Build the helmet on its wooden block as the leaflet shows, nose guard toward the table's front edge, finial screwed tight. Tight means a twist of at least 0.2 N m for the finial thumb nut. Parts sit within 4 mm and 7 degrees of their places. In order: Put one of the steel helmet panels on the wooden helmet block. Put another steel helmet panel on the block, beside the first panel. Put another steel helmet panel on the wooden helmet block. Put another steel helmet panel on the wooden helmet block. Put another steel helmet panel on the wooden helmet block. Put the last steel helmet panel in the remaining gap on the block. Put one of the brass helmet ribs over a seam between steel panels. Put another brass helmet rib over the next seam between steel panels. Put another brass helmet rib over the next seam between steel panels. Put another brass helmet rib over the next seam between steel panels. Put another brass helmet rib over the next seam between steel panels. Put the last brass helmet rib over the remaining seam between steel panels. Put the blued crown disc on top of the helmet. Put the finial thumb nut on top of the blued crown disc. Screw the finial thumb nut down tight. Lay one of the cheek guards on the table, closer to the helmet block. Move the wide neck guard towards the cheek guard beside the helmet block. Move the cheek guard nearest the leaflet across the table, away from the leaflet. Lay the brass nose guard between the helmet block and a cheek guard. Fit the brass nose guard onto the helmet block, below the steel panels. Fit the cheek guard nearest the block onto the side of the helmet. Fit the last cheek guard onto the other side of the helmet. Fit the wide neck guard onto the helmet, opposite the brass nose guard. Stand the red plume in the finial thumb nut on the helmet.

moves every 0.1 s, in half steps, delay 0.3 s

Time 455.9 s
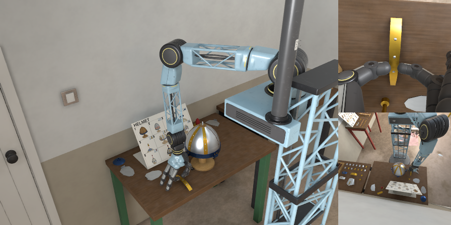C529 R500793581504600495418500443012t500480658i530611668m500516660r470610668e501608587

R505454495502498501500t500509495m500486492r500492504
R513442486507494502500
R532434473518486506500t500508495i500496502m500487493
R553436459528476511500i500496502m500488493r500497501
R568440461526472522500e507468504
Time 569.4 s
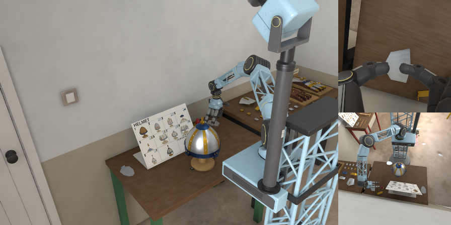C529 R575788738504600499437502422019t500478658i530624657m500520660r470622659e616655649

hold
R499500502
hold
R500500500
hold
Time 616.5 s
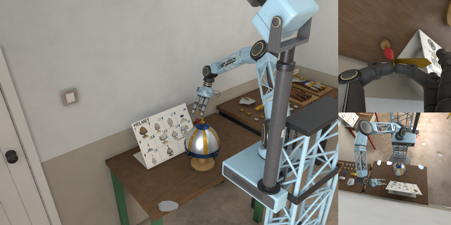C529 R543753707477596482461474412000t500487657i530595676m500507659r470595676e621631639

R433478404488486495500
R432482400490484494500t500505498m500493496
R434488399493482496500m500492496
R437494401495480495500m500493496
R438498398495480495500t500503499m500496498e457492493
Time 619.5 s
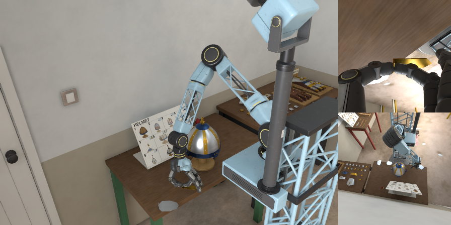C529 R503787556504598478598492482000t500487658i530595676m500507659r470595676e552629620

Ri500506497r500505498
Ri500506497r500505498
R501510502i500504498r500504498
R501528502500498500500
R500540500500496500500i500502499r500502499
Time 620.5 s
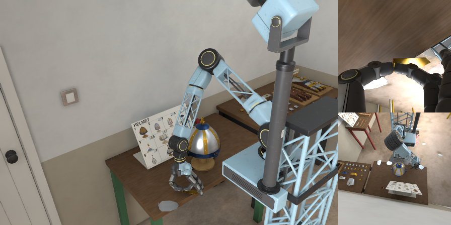C529 R503794556505597478598492485000t500487658i530601673m500508660r470601673e548634621

R500500500i500502499r500502499
Ri500503499r500503499
hold
hold
Rm500497498
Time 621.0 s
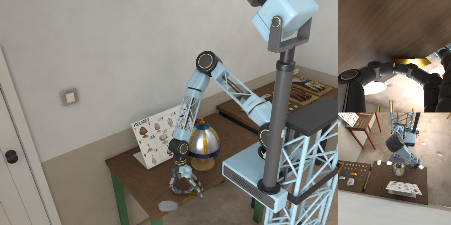C529 R503798555505597478598492485000t500486658i530600673m500507660r470600674e545636621

Rt500501500m500499500
Rt500499500m500501500
hold
Rt500499500
Rt500498500m500501500
Rt500496500m500503500
Rt500493499i500507496m500509499r500507496
Rt500493500i500515491m500510500r500515491
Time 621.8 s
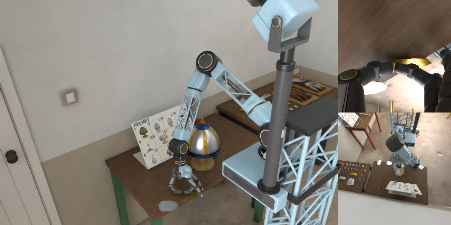C529 R503798555505597478598492485000t500485658i530602673m500509660r470602673e545636620

Rt500495500i500516489r500516489
Rt500498500i500514490r500513490
Ri500509492r500505495
R500496500i500506495r500508493
R500480500i500502498
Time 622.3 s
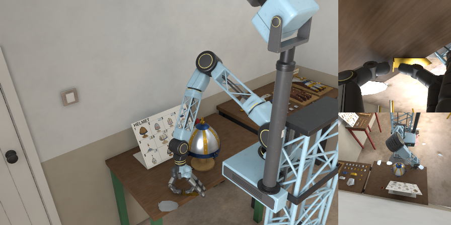C529 R503798555505597478598492485017t500478658i530615665m500518660r470615665e545636620

R500464500r500508493
R502454499i500505496r500507494
R502456499r500503497
R500470500i500503497r500505496
R500488500
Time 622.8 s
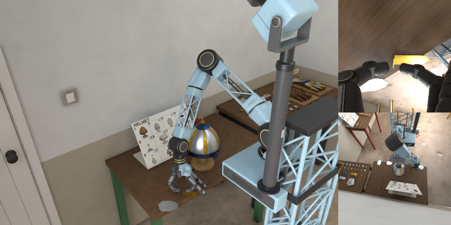C529 R503794556504597478598492484019t500478658i530621660m500520660r470619662e547634620

hold
hold
Rt500498503i500498501m500503502r500499501
Rt500483514i500491507m500517513r500491507
Rt500459522i500479515m500543521r500479515
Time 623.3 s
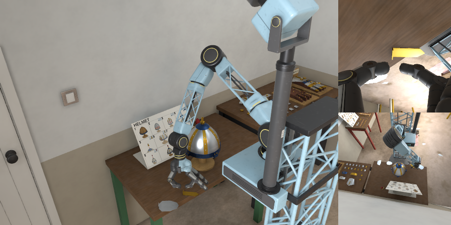C529 R503788555505597478598492485019t500478658i530625657m500520660r470624657e551629620

Rt500442517i500473517m500558516r500471518
Rt500448506i500474514m500552504r500474514
Rt500464497i500484508m500531497r500484508
Rt500481495m500514497
hold
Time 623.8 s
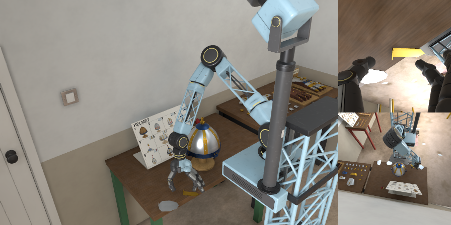C529 R503788555505597478598492485111t500434681i530602672m500568682r470602673e551630621

Rt500496499
R499498502498504501500t500501499i500495500m500496500r500496500
R498494507494516502500t500506500i500492500m500492500r500493500
R495488512490530503500t500510500i500490500m500490500r500490500
R491484513485542506500t500511500i500490500m500490500r500490500
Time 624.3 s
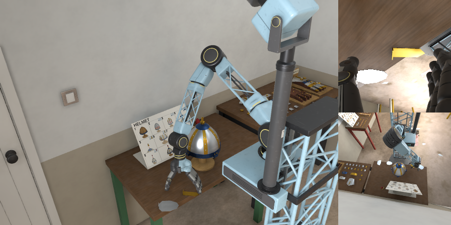C529 R503788555505597478598492484152t500408676i530591678m500590678r470591678e551630621

R483482513484548508500t500510500i500489500m500490500r500490500
R478482512482554509500t500508500i500489500m500489500r500490500
R473482507482556509500t500506500i500489500m500489500r500489500
R470482506483556506500t500506499i500489500m500489499r500489499
R468480504485554506500t500507499i500489500m500489499r500489499
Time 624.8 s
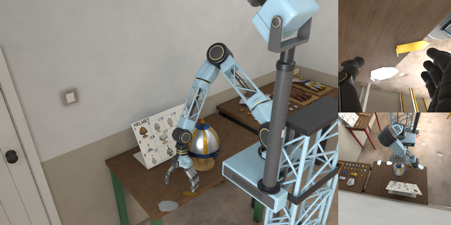C529 R500784558491594468589493455129t500422676i530574678m500574679r470575679e560628625

R466482503487556507500t500508499i500489500m500489500r500489500
R466482503487556507500t500508500i500488500m500489500r500489500
R464482503489556507500t500509500i500488500m500489500r500489500
R465482509489556505500t500510500i500488500m500488500r500488500
R467484509491556504500t500511500i500488500m500488500r500488500
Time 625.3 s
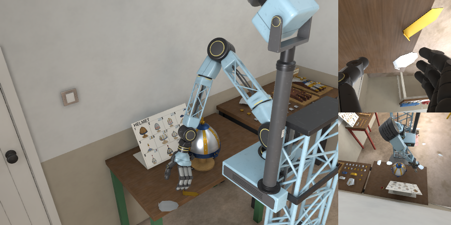C529 R491780559469589466557489418103t500431676i530558678m500558678r470559678e560619618

R470486510491556506500t500511500i500488500m500488500r500488500e455468425
R472486511493556506500t500510500i500488500m500488500r500488500e456474427
R474486511495558505500t500510500i500488500m500488500r500488500e458478428
R476486512495558505500t500510500i500488500m500488500r500488500
R480488511498558507500t500511500i500488500m500488500r500488500
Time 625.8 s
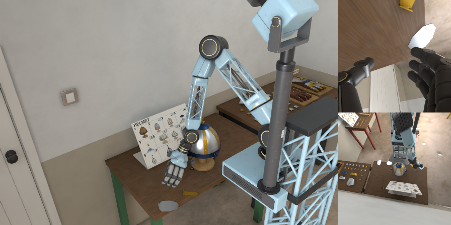C529 R482775562450584478511481402073t500445676i530540678m500540678r470542678e548608599

R485490512498558507500t500512500i500495500m500495500r500495500
R486492510498558509500t500512500i500496500m500495500r500495500
R490492511498556509500t500512500i500498500m500498500r500497500
R492492510499556511500t500512500r500497500
R494492508499558513500t500502500i500498500m500499500r500499500e461512452
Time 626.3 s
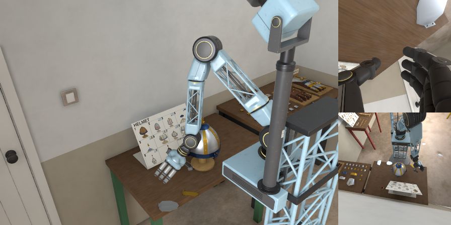C529 R476772566440580503463476410043t500459676i530526678m500526678r470527678e538604582

R498496507500558515500t500503499i500497500m500497500r500497500e458518457
R502496506501556518500t500502500i500499500m500499500r500499500
R503494505503554520500t500501500m500501500r500501500
R505492503506554521500t500505499i500499499m500499499r500499499
R507492502506552523500t500501500i500501500m500501500r500501500
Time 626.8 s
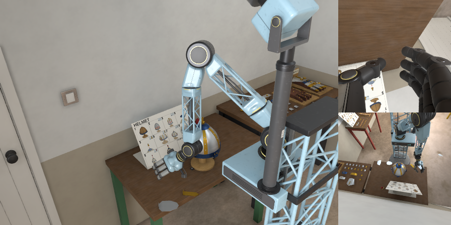C529 R474769570440573532428467439030t500469676i530522678m500523678r470523678e530605570

R509490502507552527500
R511488503508550529500t500503499i500499500m500499500r500499500
R513484501511548532500t500506498i500497499m500497499r500497499
R515482500513546534500t500509498i500496499m500495499r500495499e454550467
R515480500514546536500t500507498
